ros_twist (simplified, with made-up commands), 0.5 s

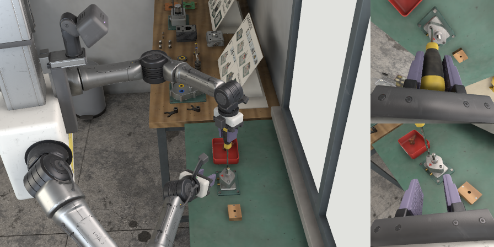R 508 -135 158, 64 64 -43, 71 -71 1, 36. L 621 0 211, 1 0 -100, 48 -88 0, 29. Base. Camera 249 -1225 1280, 14 77 -62, 98 -21 -4

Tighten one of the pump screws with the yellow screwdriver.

right_twist: {linear: {x: 0.000, y: 0.000, z: 0.000}, angular: {x: 0.00, y: 0.00, z: 0.00}}
right_gripper: {position: 0.036}
left_twist: {linear: {x: 0.002, y: -0.001, z: -0.001}, angular: {x: 0.00, y: 0.01, z: 0.74}}
left_gripper: {position: 0.000}
cmd_vel: {linear: {x: 0.000, y: 0.000}, angular: {z: 0.000}}
